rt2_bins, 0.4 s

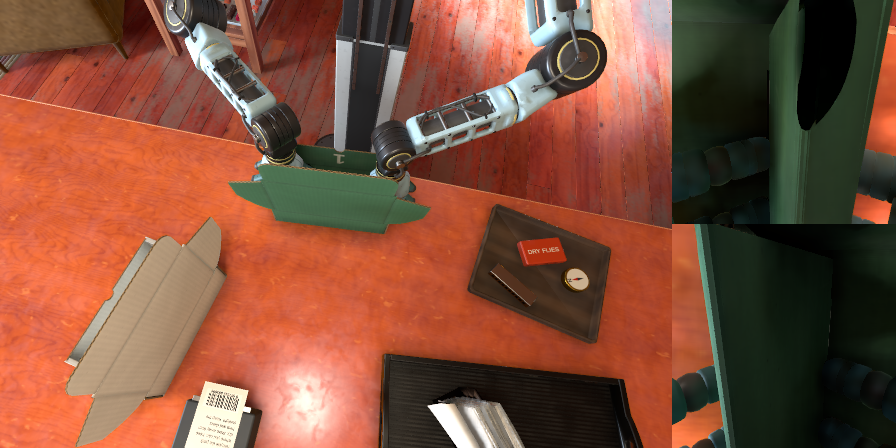R 457 -110 8, 1 -3 -100, -9 100 -3, 34, tips 18 -24 109, 19 25 110, -19 25 110, -19 -24 109. L 435 127 -4, -1 10 -99, -11 99 10, 3, tips 19 8 107, 19 -12 107, -19 -12 106, -19 7 106. Base. Camera 826 76 744, -38 -7 -92, -22 98 2

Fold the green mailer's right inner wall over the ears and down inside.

0 128 127 127 125 128 129 184 128 128 128 128 127 128 128 127 128 128 128 129 128 128 128 128 128 128 255 128 128 128 128 128 128 128 128 128 128 128 128 128 128 128
